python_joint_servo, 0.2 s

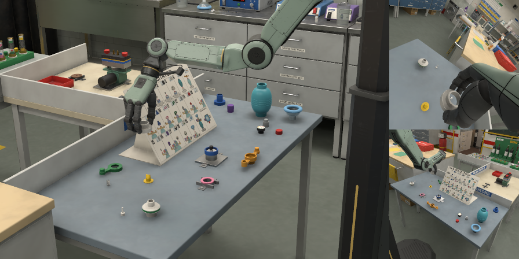R joints -29 29 66 35 -82 -72, 546 392 199, 1 1 -100, -15 99 0, 50, tips 20 21 149, 31 91 150, 8 90 150, -13 52 67. Torso joints 802. Base. Camera -915 1670 994, 64 -67 -39, -73 -68 -2
arm.servo_j([-0.498, 0.498, 1.155, 0.610, -1.422, -1.251])
arm.gripper.move(0.050)
arm.move_thumb(0.020, 0.021, 0.149)
arm.move_index(0.031, 0.091, 0.150)
arm.move_middle(0.008, 0.090, 0.150)
arm.move_ring(-0.013, 0.052, 0.067)
torso.move(0.802)
base.move(0.000, 0.000, 0.000)

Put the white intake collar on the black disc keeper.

arm.servo_j([-0.436, 0.496, 1.110, 0.641, -1.574, -1.510])
arm.gripper.move(0.035)
arm.move_thumb(0.020, 0.042, 0.145)
arm.move_index(0.030, 0.079, 0.148)
arm.move_middle(0.008, 0.079, 0.147)
